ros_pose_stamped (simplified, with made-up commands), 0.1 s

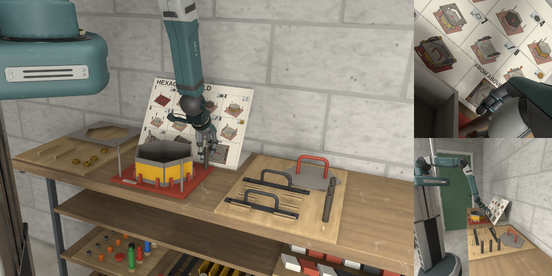R 495 383 70, 0 0 -100, 77 64 0, 30, tips 15 25 125, 21 69 125, 4 69 126. Base. Camera 89 -681 553, 34 87 -35, 94 -35 3
pose: {position: {x: 0.4955, y: 0.3825, z: 0.0698}, orientation: {x: -0.425, y: -0.905, z: 0.000, w: 0.001}}
gripper: {position: 0.0295}
thumb: {thumb_x: 0.0154, thumb_y: 0.0247, thumb_z: 0.1246}
index: {index_x: 0.0209, index_y: 0.0691, index_z: 0.1253}
middle: {middle_x: 0.0038, middle_y: 0.0693, middle_z: 0.1256}
base: {forward: 0.0000, left: 0.0000, turn_left: 0.000}

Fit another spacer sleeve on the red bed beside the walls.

pose: {position: {x: 0.4965, y: 0.3830, z: 0.0997}, orientation: {x: -0.426, y: -0.905, z: 0.000, w: 0.000}}
gripper: {position: 0.0297}
thumb: {thumb_x: 0.0153, thumb_y: 0.0244, thumb_z: 0.1246}
index: {index_x: 0.0209, index_y: 0.0689, index_z: 0.1253}
middle: {middle_x: 0.0039, middle_y: 0.0702, middle_z: 0.1257}
